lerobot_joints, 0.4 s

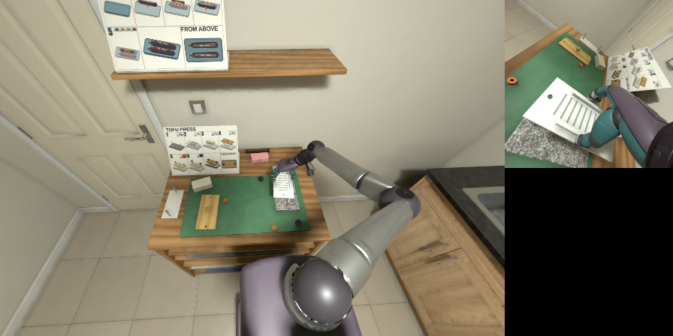R joints 56 93 77 79 -54 61 -73, 570 -41 161, 1 0 -100, 12 99 0, 72, tips 14 4 125, 24 91 126, 6 91 126, -10 43 56, -22 42 51. Torso joints 908. Base. Camera 20 148 929, 63 -3 -77, -5 -100 0
{"j1.pos": 56.3, "j2.pos": 92.8, "j3.pos": 77.4, "j4.pos": 79.4, "j5.pos": -54.4, "j6.pos": 61.2, "j7.pos": -73.2, "grip.pos": 75, "thumb_x.pos": 14.4, "thumb_y.pos": 4.1, "thumb_z.pos": 124.9, "index_x.pos": 23.9, "index_y.pos": 91.2, "index_z.pos": 126.0, "middle_x.pos": 6.3, "middle_y.pos": 91.4, "middle_z.pos": 125.6, "ring_x.pos": -10.3, "ring_y.pos": 43.2, "ring_z.pos": 55.7, "little_x.pos": -22.0, "little_y.pos": 42.0, "little_z.pos": 50.8, "t1.pos": 908.4, "forward.pos": 0.0, "left.pos": 0.0, "turn_left.pos": 0.0}

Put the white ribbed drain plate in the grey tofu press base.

{"j1.pos": 55.5, "j2.pos": 94.3, "j3.pos": 77.4, "j4.pos": 73.3, "j5.pos": -52.6, "j6.pos": 68.4, "j7.pos": -83.6, "grip.pos": 59, "thumb_x.pos": 16.1, "thumb_y.pos": 36.0, "thumb_z.pos": 121.5, "index_x.pos": 22.8, "index_y.pos": 77.1, "index_z.pos": 126.2, "middle_x.pos": 5.8, "middle_y.pos": 74.9, "middle_z.pos": 123.6, "ring_x.pos": -10.5, "ring_y.pos": 43.5, "ring_z.pos": 55.6, "little_x.pos": -21.6, "little_y.pos": 42.0, "little_z.pos": 50.7, "t1.pos": 908.5, "forward.pos": 0.0, "left.pos": 0.0, "turn_left.pos": 0.0}
